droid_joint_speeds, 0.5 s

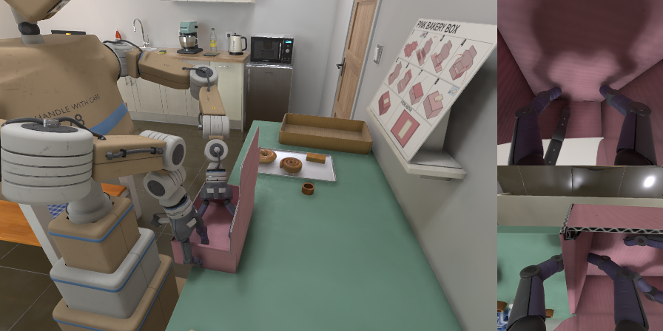R joints 90 13 -111 96 -66 -18 83, 423 -131 31, 27 1 -96, 1 100 2, 21, tips 0 -21 144, 0 17 143. L joints 80 7 -111 76 -31 0 -7, 437 -41 18, 15 -56 -82, 97 26 0, 60, tips 0 39 146, 0 -38 147. Torso joints 561. Base. Camera 605 -557 573, -14 84 -52, 98 17 2

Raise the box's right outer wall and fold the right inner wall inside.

[-0.06, 0.36, 0.09, 0.19, 0.27, -0.02, -0.29, 0.97, 0.000, 0.004, -0.002, 0.000, -0.015, -0.011, 0.00, 0.00, 0.00, 0.01, 0.00, -0.01, 0.00, 0.42, 0.000, 0.000, 0.000, 0.000, -0.002, -0.001, 0.000, 0.000, 0.000, 0.000]
